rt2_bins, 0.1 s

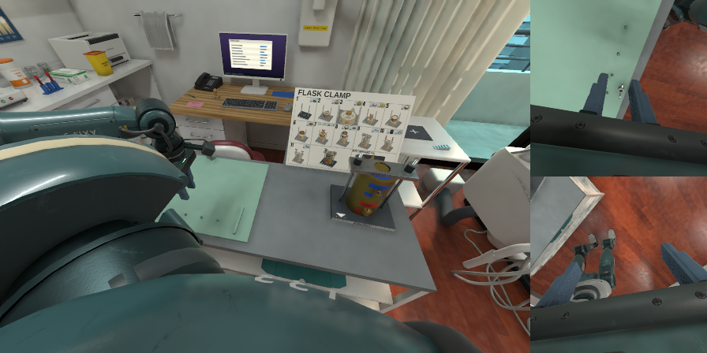R 373 -303 476, 0 0 -100, 0 -100 0, 110. L 199 435 148, 0 0 -100, -83 -56 0, 30. Base. Head 42 45. Camera 89 55 535, 53 47 -71, 67 -74 0

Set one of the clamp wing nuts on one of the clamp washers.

0 128 128 128 128 128 128 0 115 139 116 128 128 131 186 128 128 128 128 128
